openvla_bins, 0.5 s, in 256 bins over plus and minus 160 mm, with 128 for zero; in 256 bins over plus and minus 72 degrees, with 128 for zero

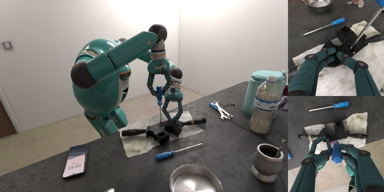R 68 -15 697, 8 90 42, -98 16 -15, 9, tips 0 -14 144, 12 14 146, -12 11 146. L 133 106 777, -13 93 -33, -96 -4 28, 2, tips 0 10 145, 12 -9 146, -12 -10 146. Camera 493, -8 -90 -42

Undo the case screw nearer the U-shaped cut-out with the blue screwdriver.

128 127 127 135 206 164 0 128 128 128 128 128 128 128 128 128 128 128 128 128 128 128 10 128 128 128 128 128 128 128 128 128
